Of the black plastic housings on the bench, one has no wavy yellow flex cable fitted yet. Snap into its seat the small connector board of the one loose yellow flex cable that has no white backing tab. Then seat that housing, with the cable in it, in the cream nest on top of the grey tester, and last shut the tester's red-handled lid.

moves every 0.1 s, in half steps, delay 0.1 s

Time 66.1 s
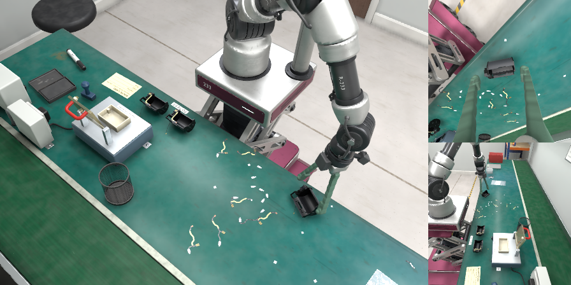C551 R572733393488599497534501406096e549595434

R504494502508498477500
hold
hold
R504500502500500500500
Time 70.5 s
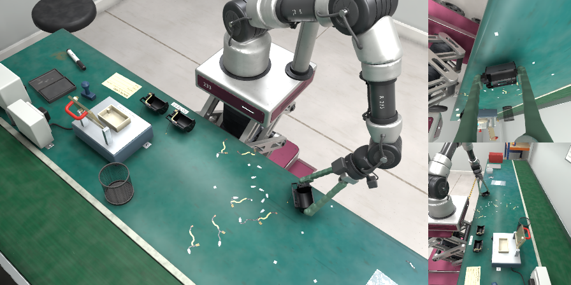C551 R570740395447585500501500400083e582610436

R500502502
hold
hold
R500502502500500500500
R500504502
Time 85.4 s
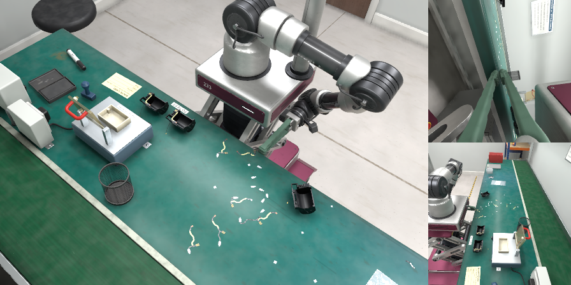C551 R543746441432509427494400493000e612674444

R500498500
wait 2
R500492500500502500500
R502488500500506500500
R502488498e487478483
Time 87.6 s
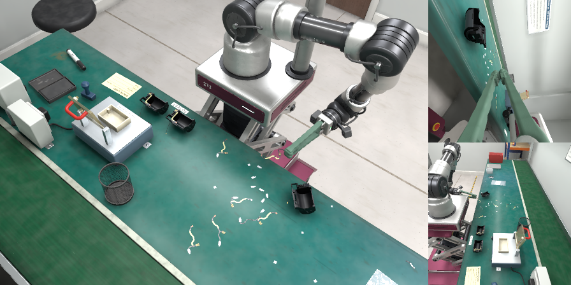C551 R561729425425512435488401494000e608642443

R543488443499486494500
R541494441499486494500
R539500441501484494500
R537502447501486494500
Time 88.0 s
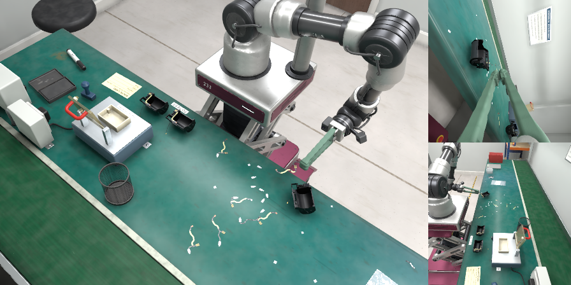C551 R570726411433515427485401494000e606635442

R527508462500490496500
R516514477498494496500
R507512491
R502504500500498500500
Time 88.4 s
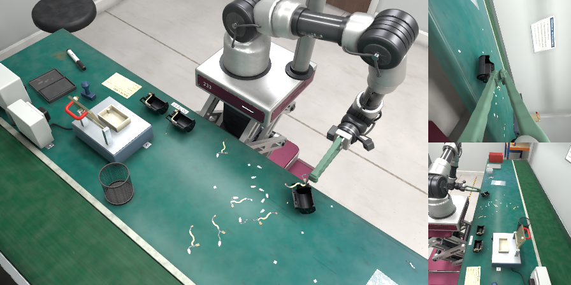C551 R575729404438517424482402493000e605635441

hold
hold
hold
R506502501496500504500
R508506503491500507500
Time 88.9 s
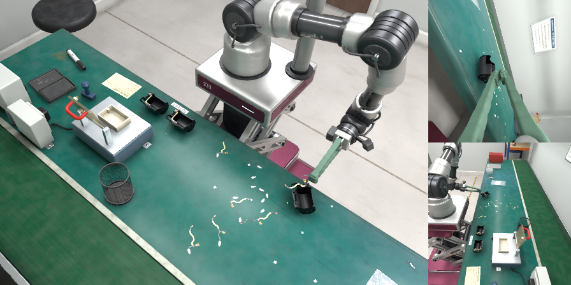C551 R575729404438517423482402493000e605636441

R510510503487500509500e516538503
R510510503487502511500e518546506
R510508503489502509500e504538494
R508508501491500507500e493530483
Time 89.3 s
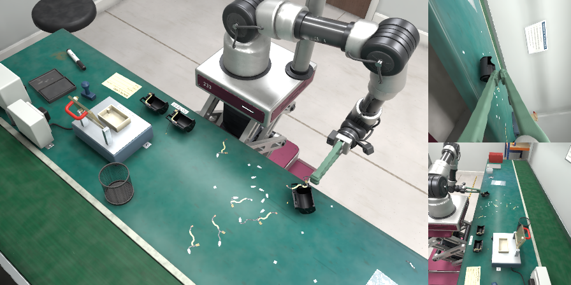C551 R577731404437507423489401501000e610644444

R504510500e490522481
R504510502e489514483
R504508502
hold
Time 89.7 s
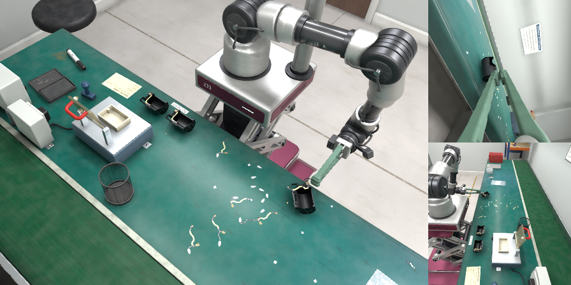C551 R577733404437501423492400505000e611649444

hold
hold
hold
R500500502496500504500e488512481
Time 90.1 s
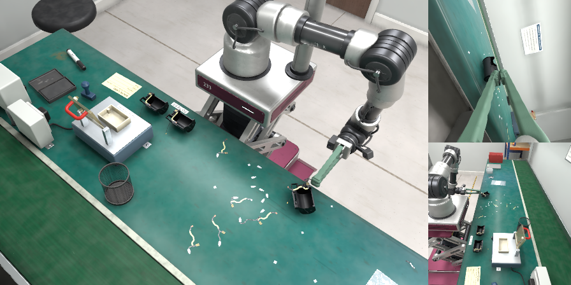C551 R578734404437502422492400504000e611650444

R500502502492500505500e488524479
R500502500491500507500
R500502500491502507500
R500502502
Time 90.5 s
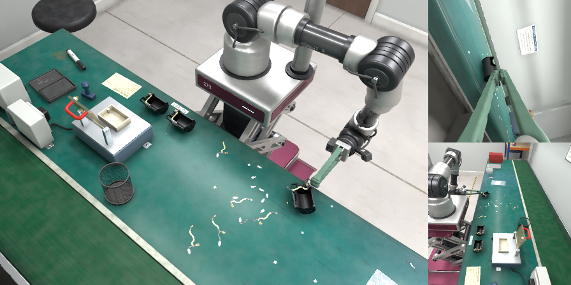C551 R577734404437495423496401510000e611654443

R502506502498500502500
hold
hold
hold
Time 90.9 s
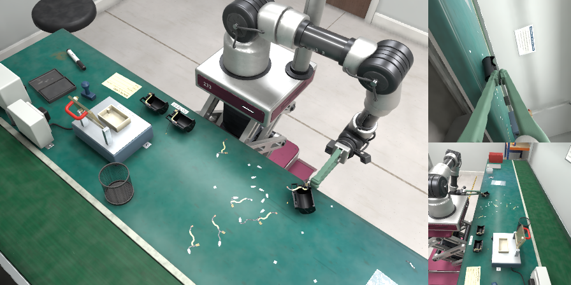C551 R577735404436493423498401512000e612657443

hold
hold
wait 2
R500500502
R500500502500500500510
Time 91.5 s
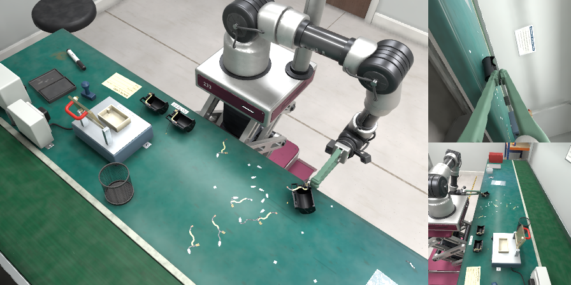C551 R577735404436493423497401511000e612657443

R500500502500500500506
R502498500
hold
R504500502
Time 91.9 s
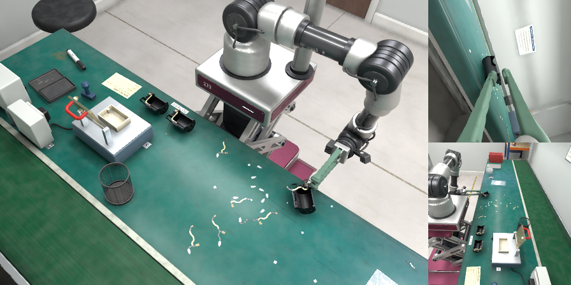C551 R577735404436493423497401511012e611657443

R507500511e485502483
R513500517e485504483
R515500517e491504489
R517500517e493502489
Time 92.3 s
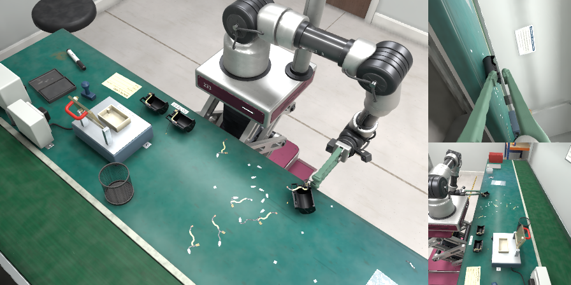C551 R578735406436493423497401511012e611658443

R516502519e493506489
R515502517e489506485
R509504513
hold
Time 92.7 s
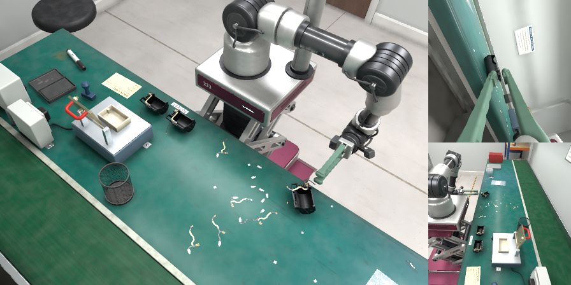C551 R582736409436493423497401511012e612660443

hold
hold
R502492500495502488500
R500484502490504471500e489454491
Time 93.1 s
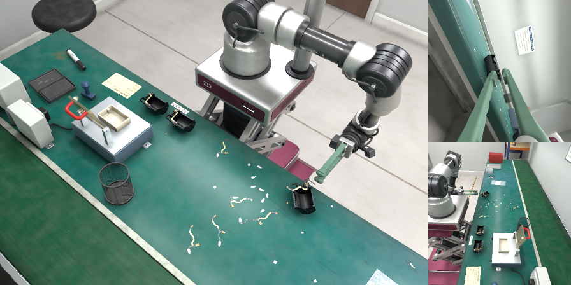C551 R582736410436493423497401511012e612660443

R500476502486508455500e486424495
R500472502481510442488e479410492
R500472500480512434500e469398491
R498474498480514432500e462394495
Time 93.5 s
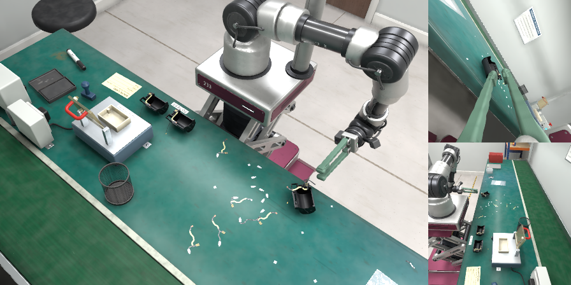C551 R582731410432506427467408523006e611646444

R496478496480518432500e451400488
R496482496480522432500e438410477
R497486494480524432500
R497488492480522432500
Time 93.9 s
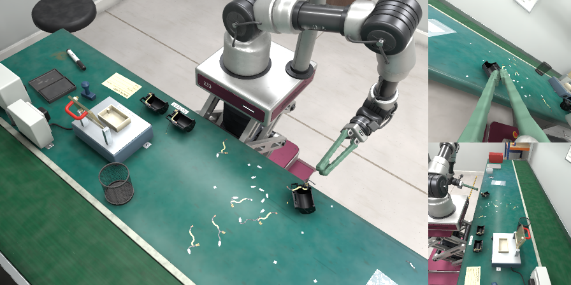C551 R581726409433531432431440541000e603626444

R497490490480522432500
R495492490480524432500
R495496490483532436500
R495498492491538441500
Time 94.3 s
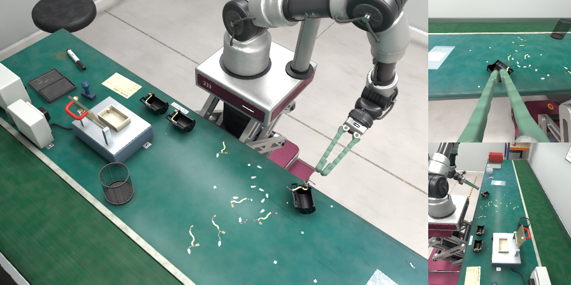C551 R580724406444553437421488560000e590609443

R495500490495546443500
R495502490499550444500
R495506490501548444500
R497506492501548446500
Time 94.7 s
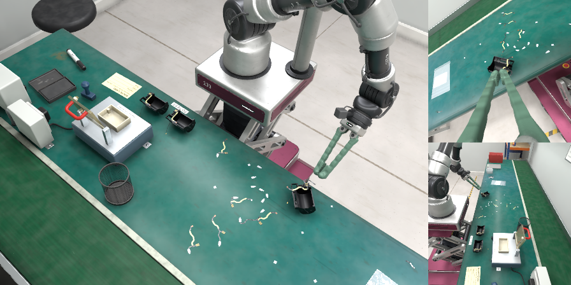C551 R578724404453573451448522583000e575598441

R497506492500546450500
R499508492500540456500
R499510494501528468500
R500514498502514482500
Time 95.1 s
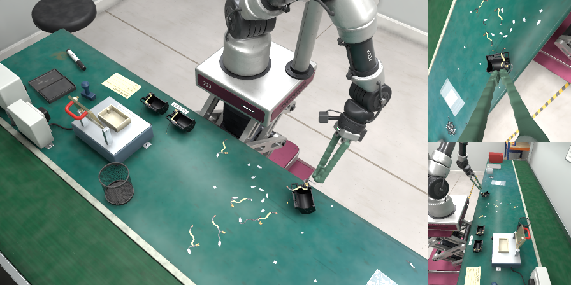C551 R577726402470588465490534594000e560592440

R502510500501506494500
hold
hold
hold
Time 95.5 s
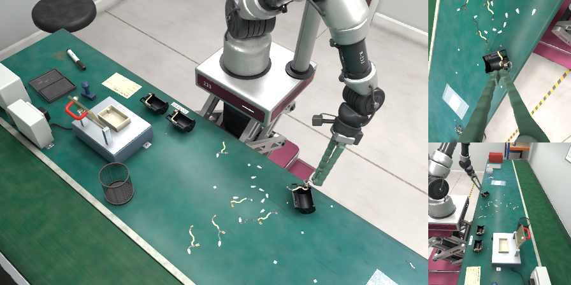C551 R577728401474591467499534594000e557592439

hold
R488502503500498500500
R473504506
R467506505
R474510504
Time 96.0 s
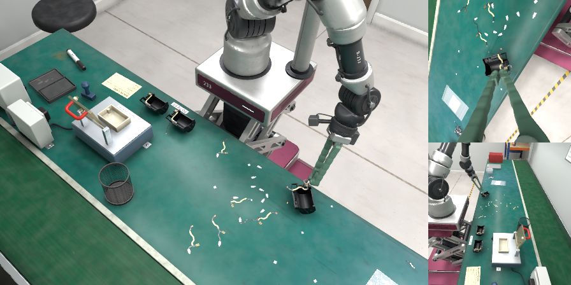C551 R574728401475591467498534594000e556591439

R484514503
R494516503
R500514502
R502512502
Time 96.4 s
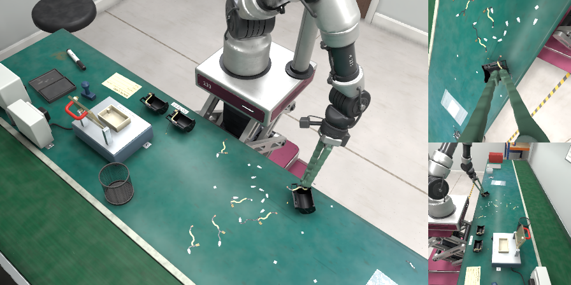C551 R570731402475591467498534594000e555592438

R502510502
R504508502
hold
hold
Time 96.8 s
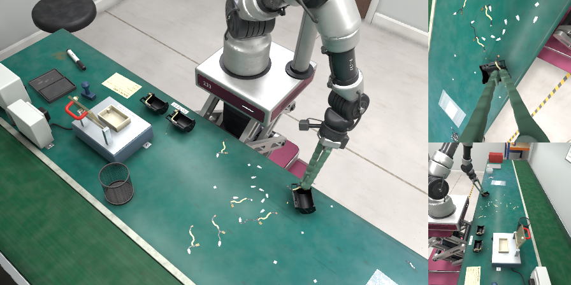C551 R570733402475591467498534594000e556594437

hold
R500504502
hold
R500506500
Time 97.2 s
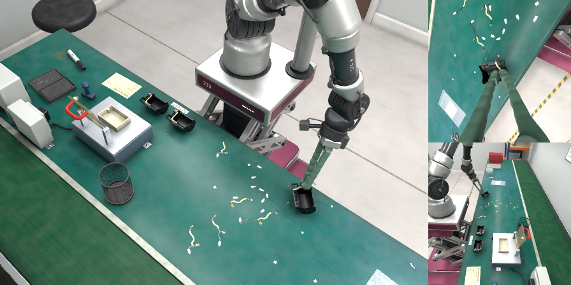C551 R570733402475591467498534594000e556594437

R500508500
hold
hold
hold
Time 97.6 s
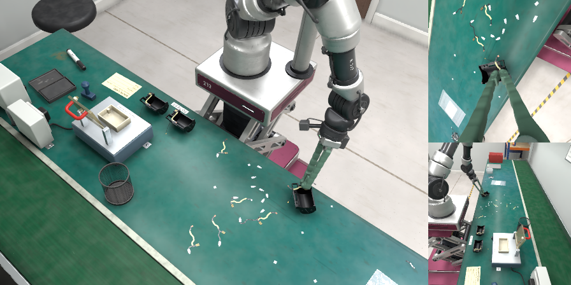C551 R570733402475591467498534594000e556594437

R498504500
R498502500
R500500500
hold
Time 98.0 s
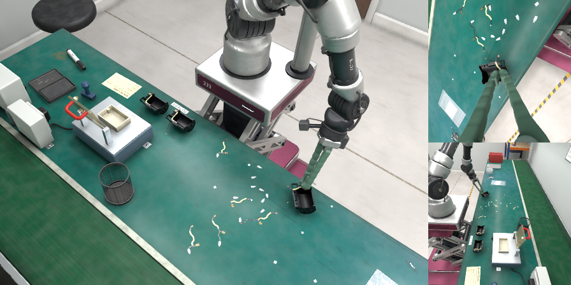C551 R570733402475591467498534594000e556594437

R502498500
R500498502
R500496502
hold
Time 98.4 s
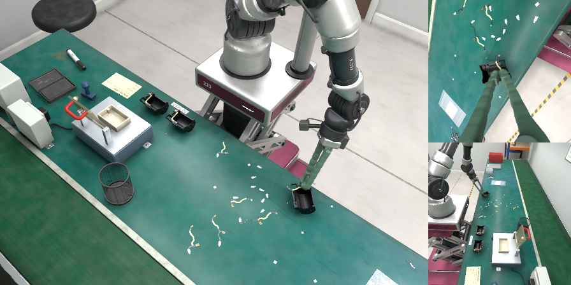C551 R570733401475591467498534594000e556593437

R502496502
R502492502
R502484502
R504478502
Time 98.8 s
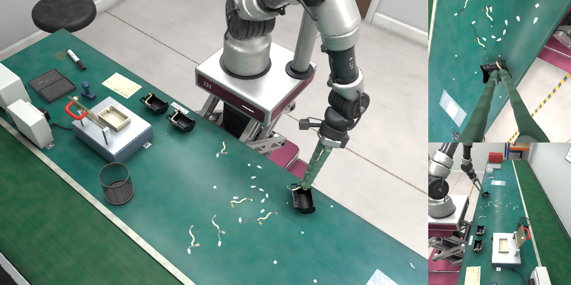C551 R570732401475591467498534594000e555593438

R516480503
R530486503
R534492503
R530494503
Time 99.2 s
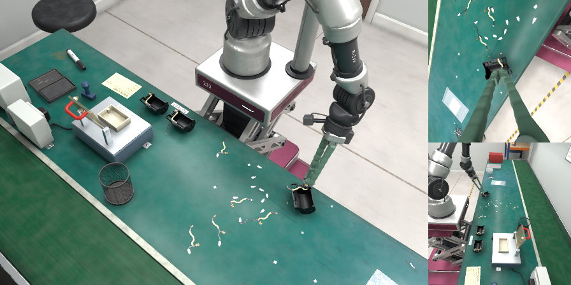C551 R573728402475591467498534594000e555590440

R518498502
R508498501
hold
hold
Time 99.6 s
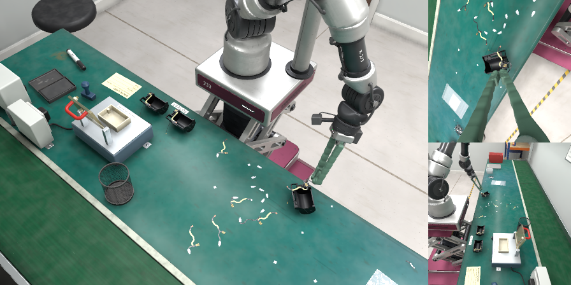C551 R577727402475591467498534594000e557591440

hold
hold
hold
hold
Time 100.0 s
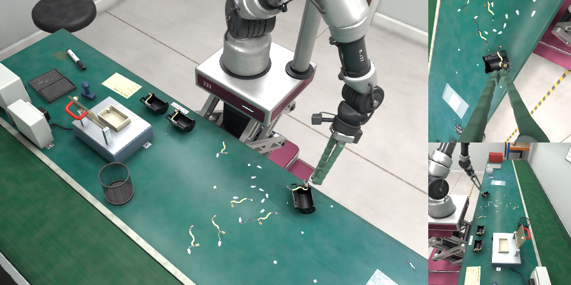C551 R577727401475591467498534594000e557591440

hold
hold
hold
hold
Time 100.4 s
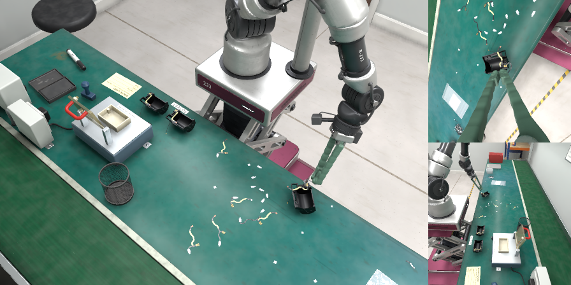C551 R577727401475591467498534594000e557591440

R500498502496516496540
R498496500493538489540
R496494498491560483540e473504486
R492492495488576477540
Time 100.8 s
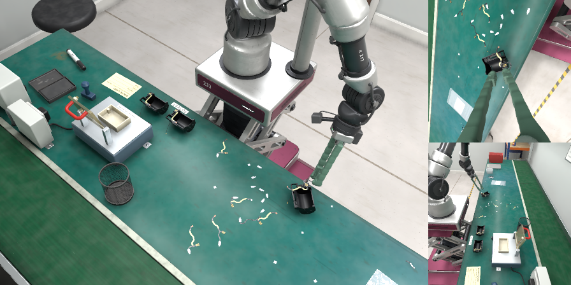C551 R576727401474591468512536592026e557591440

R492492495486584475540
R494492497486588473537
R494494496486590473500
R492494495486590475500
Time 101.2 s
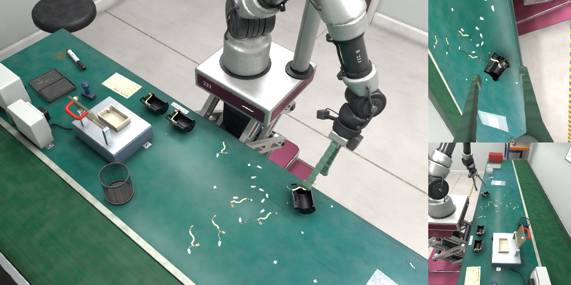C551 R575725400474593476570536562095e555589441

R494496496486588475500
R496496496486590477500
R492498495488592481500
R492498495489592487500e484512481
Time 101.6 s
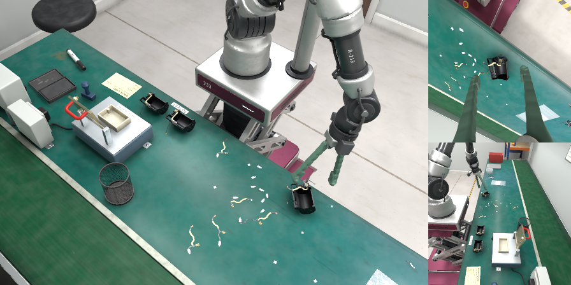C551 R573724398478596483598522499095e553587443

R492500495491592489500
R492504495491594489500
R494506496491592489500
R494506496491592489500
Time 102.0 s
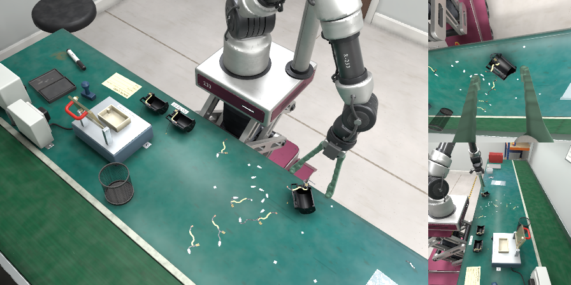C551 R571724397479597491574511434095e554588442

R494506496493588491500
R494506497493580491500
R498510498495558494500
R498512500496534496500
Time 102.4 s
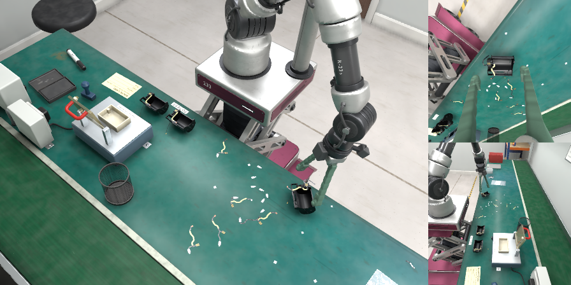C551 R569726395483599499518502402095e555589441

R500508500498514500500
hold
hold
hold
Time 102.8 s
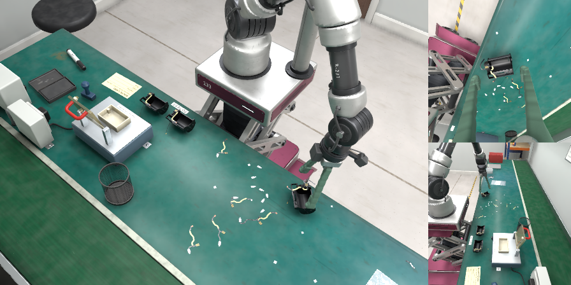C551 R569728395484599500501500400095e556590440

hold
R500514502
R498530502
R496538502e485534461
R496536502
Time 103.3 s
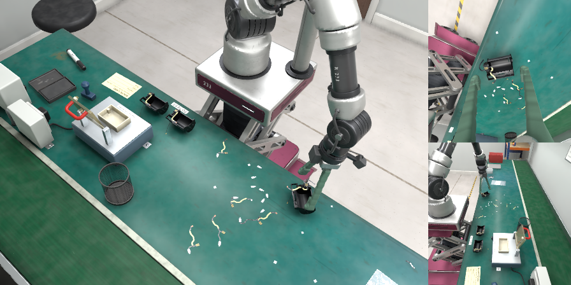C551 R568731395484599500502500400095e557592438

R496532502
R498526502
R500514502
hold
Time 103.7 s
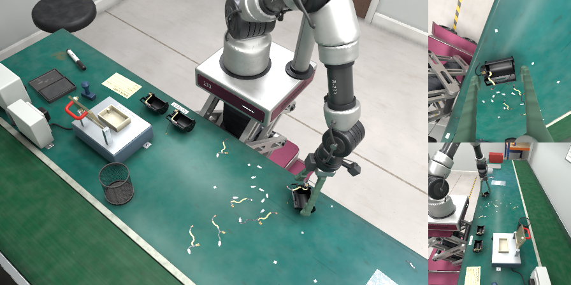C551 R567738395484599500502500400095e558597435

hold
R502498502500500500474
hold
hold
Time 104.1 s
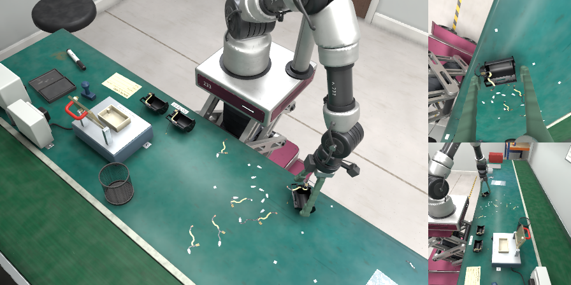C551 R567739395484599500502501400087e558597434

R502500502
hold
R502500502500500500493
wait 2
R496482502498496500500
R488462503498492502500
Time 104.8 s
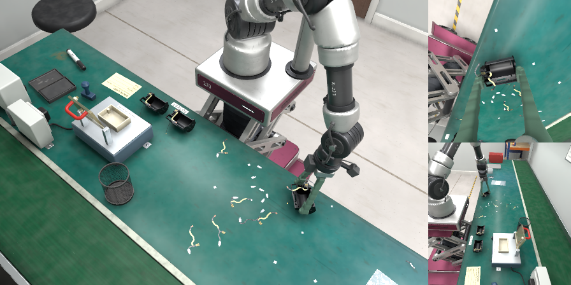C551 R567739395485599500502501400076e558597434

R475444506500488502500
R467436507500484502500
R453438510500482502500
R438446517500480504500
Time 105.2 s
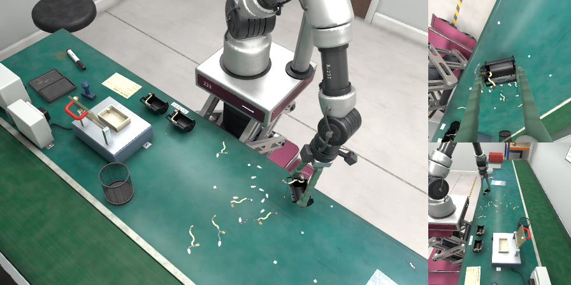C551 R562728395484599497511499401076e552589441

R424460524500480504500
R409472526500478504500
R403480530500478504500
R405482532500480504500e435484514
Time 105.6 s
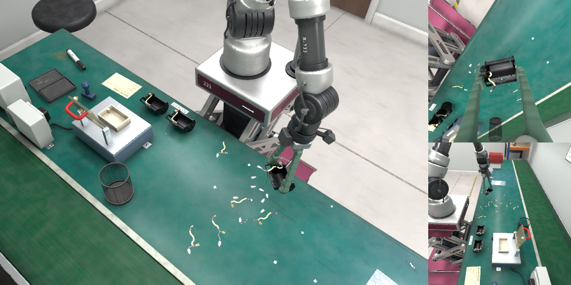C551 R545719399483598494527499404076e542580450

R405482532500480504500e435486514
R405482530498480504500e439490515
R403484532497478506500e440492517
R405484532499478506500e440496517
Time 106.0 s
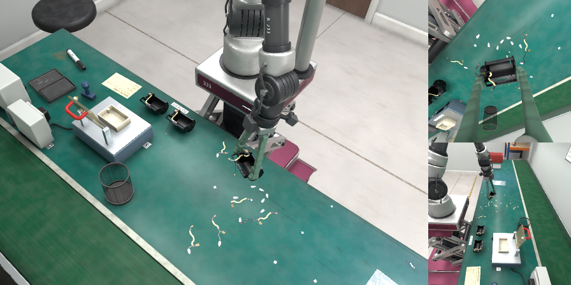C551 R524715406482598490542498409076e531574459

R405484532500480504500
R405484532500480504500
R405486534500478504500
R406488538498478504500
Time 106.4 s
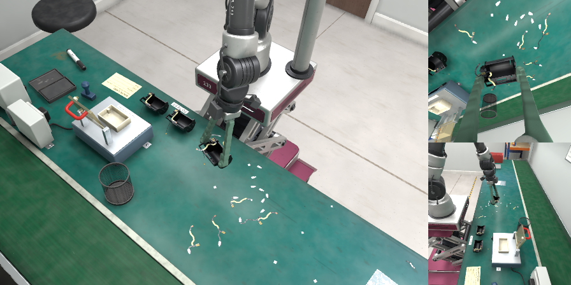C551 R502711412482597486556499417076e522570468

R406488540498480504500
R408490542500482504500
R410494544500488504500
R410494546500492502500
